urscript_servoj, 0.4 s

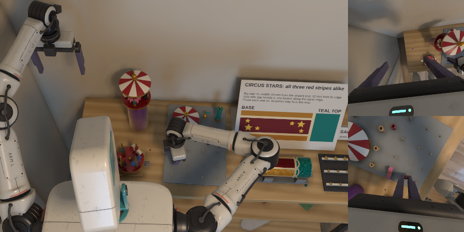R joints 89 45 -102 115 -97 78 -32, 398 -176 48, 1 0 -100, -98 -22 -1, 13. L joints 133 14 -132 44 -42 103 -160, 560 215 398, 0 0 -100, 0 -100 0, 128. Torso joints 334. Base. Camera -253 -147 1483, 51 -1 -86, 2 -100 3
servoj([1.5502, 0.7870, -1.7886, 2.0139, -1.6915, 1.3673, -0.5505]) # right
rq_move(229) # right
servoj([2.3198, 0.2390, -2.3039, 0.7663, -0.7326, 1.7911, -2.7967]) # left
rq_move(0) # left
set_torso([0.334])
set_base([0.000, 0.000, 0.0000])

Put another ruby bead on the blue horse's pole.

servoj([1.6710, 0.6643, -1.6682, 2.0267, -1.5145, 1.5023, -0.6250]) # right
rq_move(255) # right
set_base([0.000, 0.000, -0.0001])
